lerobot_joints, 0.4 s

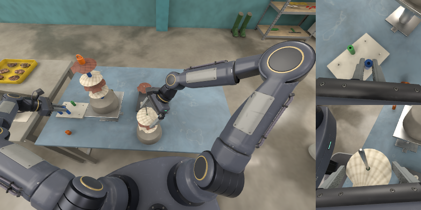R joints 22 35 42 116 -5 41 -84, 366 -24 207, -15 60 -79, 97 24 0, 110. L joints 48 64 25 43 -2 72 -104, 583 468 86, 27 -55 -79, -90 -43 0, 17. Torso joints 518. Base. Camera 44 -12 770, 55 -11 -83, -19 -98 0
{"right_j1.pos": 22.5, "right_j2.pos": 34.7, "right_j3.pos": 41.6, "right_j4.pos": 115.9, "right_j5.pos": -5.4, "right_j6.pos": 41.1, "right_j7.pos": -83.7, "right_grip.pos": 100, "left_j1.pos": 48.5, "left_j2.pos": 63.5, "left_j3.pos": 25.4, "left_j4.pos": 42.9, "left_j5.pos": -1.6, "left_j6.pos": 71.9, "left_j7.pos": -104.2, "left_grip.pos": 15, "t1.pos": 518.3, "forward.pos": 0.0, "left.pos": 0.0, "turn_left.pos": 0.0}

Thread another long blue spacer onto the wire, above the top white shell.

{"right_j1.pos": 22.5, "right_j2.pos": 34.6, "right_j3.pos": 41.6, "right_j4.pos": 115.9, "right_j5.pos": -5.4, "right_j6.pos": 41.3, "right_j7.pos": -83.7, "right_grip.pos": 100, "left_j1.pos": 51.0, "left_j2.pos": 49.6, "left_j3.pos": 27.2, "left_j4.pos": 58.3, "left_j5.pos": 0.3, "left_j6.pos": 70.8, "left_j7.pos": -101.8, "left_grip.pos": 10, "t1.pos": 518.3, "forward.pos": 0.1, "left.pos": -0.2, "turn_left.pos": 0.0}
